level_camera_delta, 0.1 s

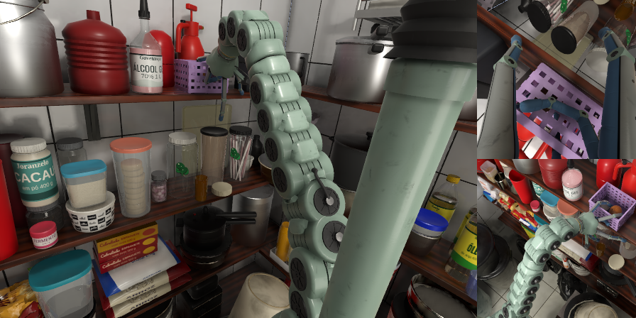R -84 115 929, -27 58 77, -96 -14 -23, 122, tips 0 -112 189, 116 -38 181, -23 -31 116, -30 41 192, -49 -16 192. Camera 1927, 3 38 93, 100 -9 0

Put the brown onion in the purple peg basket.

R500499499500500500497t500501500i500500500m500500501r500500500l499500500
